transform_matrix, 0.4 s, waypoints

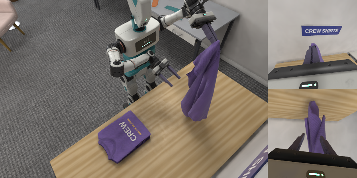R 509 -42 1121, 89 16 -42, -10 98 15, 71. L 660 21 1517, 90 -24 -38, -17 -96 21, 3. Base. Camera 970 -652 2097, -50 29 -82, 60 79 -8
right matrix: -0.435 -0.104 0.895 0.509 0.092 0.983 0.159 -0.042 -0.896 0.152 -0.418 1.121; gripper: 0.071
left matrix: 0.412 -0.166 0.896 0.660 0.125 -0.964 -0.236 0.021 0.903 0.209 -0.376 1.517; gripper: 0.003
base: 0.000 0.000 0.000

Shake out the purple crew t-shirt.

left matrix: 0.410 -0.165 0.897 0.659 0.128 -0.963 -0.236 0.021 0.903 0.211 -0.374 1.517; gripper: 0.001
